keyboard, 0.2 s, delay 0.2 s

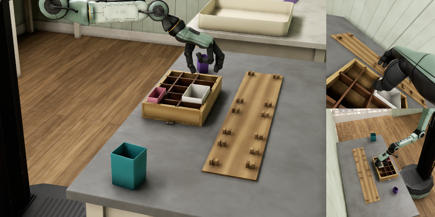R 158 628 1683, 19 98 0, 97 -19 -18, 62, tips 19 15 149, 31 96 150, 8 96 150, -14 49 80. Base. Camera 748, 1 42 91, 100 -2 0

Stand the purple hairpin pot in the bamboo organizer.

> d9 r2 w47 i1 q3 l3 x1 thumb 0 1 0
